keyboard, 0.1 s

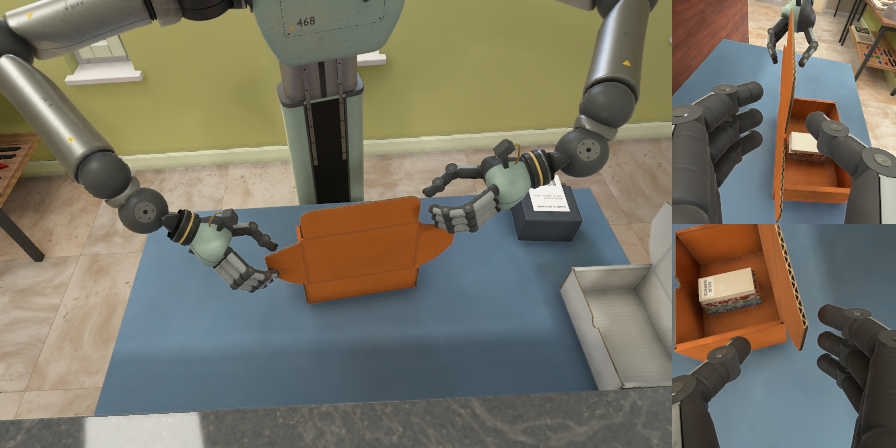R -168 694 492, 77 64 -2, -3 1 -100, 55, tips 0 -37 145, 23 35 147, 0 35 147, -23 35 147. L 138 575 517, -94 31 -12, -14 -6 99, 34, tips 0 27 145, 23 -25 147, 0 -25 146, -23 -25 147. Base. Camera 858, -4 77 64, 100 6 0

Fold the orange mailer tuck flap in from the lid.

R> x1 L> a13 f4 s1 x1 index 0 1 0 ring 0 1 0
